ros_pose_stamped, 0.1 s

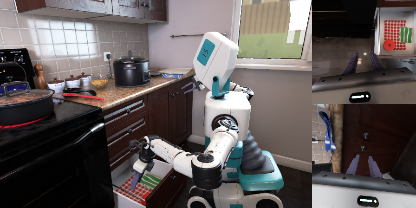R 347 -606 810, 85 -13 -51, -51 7 -86, 36. L 443 341 580, 37 -5 -93, -13 -99 0, 45. Base. Camera 116 1051 1226, 27 -91 -31, -96 -27 -3
right_pose: {position: {x: 0.3472, y: -0.6057, z: 0.8105}, orientation: {x: -0.568, y: 0.658, z: -0.376, w: 0.321}}
right_gripper: {position: 0.0360}
left_pose: {position: {x: 0.4430, y: 0.3412, z: 0.5800}, orientation: {x: 0.980, y: -0.063, z: 0.188, w: 0.011}}
left_gripper: {position: 0.0454}
base: {forward: 0.0000, left: 0.0000, turn_left: 0.000}

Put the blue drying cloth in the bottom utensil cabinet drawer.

right_pose: {position: {x: 0.3400, y: -0.6262, z: 0.8575}, orientation: {x: -0.536, y: 0.655, z: -0.415, w: 0.335}}
left_pose: {position: {x: 0.4430, y: 0.3413, z: 0.5799}, orientation: {x: 0.980, y: -0.063, z: 0.188, w: 0.011}}
base: {forward: 0.0000, left: -0.0001, turn_left: 0.000}
